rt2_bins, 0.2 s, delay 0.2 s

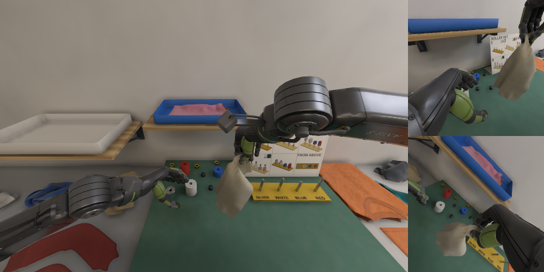R 413 -105 348, 3 0 -100, 99 15 3, 0, tips 17 44 122, 21 59 126, 4 53 124, -13 49 122, -27 51 109. L 393 74 237, 3 -63 -77, -97 17 -18, 64, tips 15 -7 124, 21 -87 125, 4 -87 125, -13 -87 121, -28 -89 109. Base. Head 0 32. Camera 111 1 612, 85 0 -52, 0 -100 0

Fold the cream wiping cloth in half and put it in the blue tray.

0 128 130 129 128 128 127 255 128 128 128 128 128 128 128 128 128 128 128 128 128 128 128 127 130 114 106 130 129 72 128 128 128 128 126 128 128 128 128 128 128 128 129 127 127 128 128 128 128 128
